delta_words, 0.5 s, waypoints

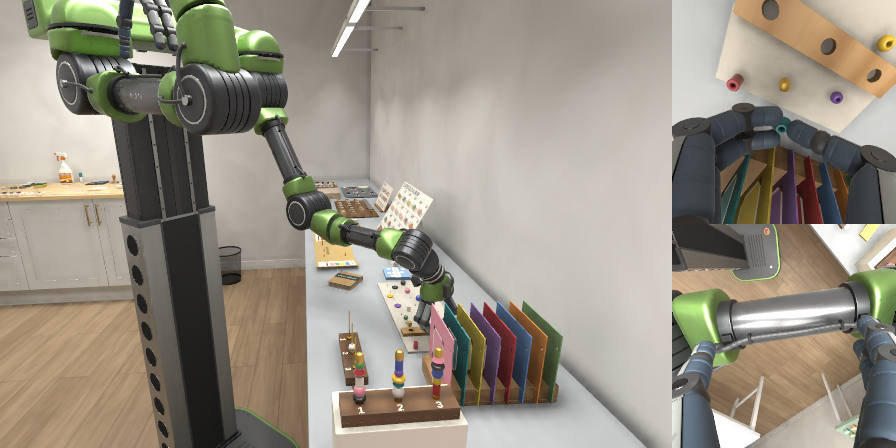R -337 -123 736, 0 100 0, 79 0 -61, 126, tips 0 -75 146, 12 74 147, -12 74 147. L 247 525 849, 5 99 -9, 89 0 46, 4, tips 0 11 129, 12 -10 131, -12 -10 131. Base. Camera 1437, 0 27 96, 100 1 0

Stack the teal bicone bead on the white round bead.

R left 1 L left 200 up 70 near 39 cw 20 close 4t500498498i500502499m500503498 B500500500
